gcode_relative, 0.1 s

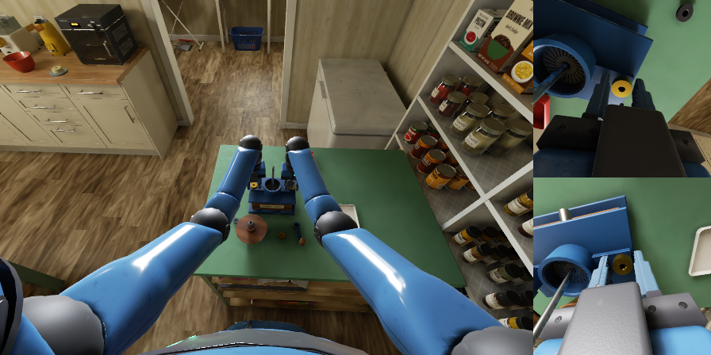R 649 -65 112, 0 0 -100, -1 -100 0, 35. L 648 91 111, 0 0 -100, -18 98 0, 35. Base. Camera 106 5 864, 61 4 -79, 6 -100 0

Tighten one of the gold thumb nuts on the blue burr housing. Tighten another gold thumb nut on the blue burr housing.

T1 G91 G1 X0.1 Y-0.4 Z0.3 A-0.3 B0.1 C11.9 S34.8
T2 G91 G1 X-0.2 Y-0.4 Z0.1 A-0.1 B0.0 C12.0 S34.6
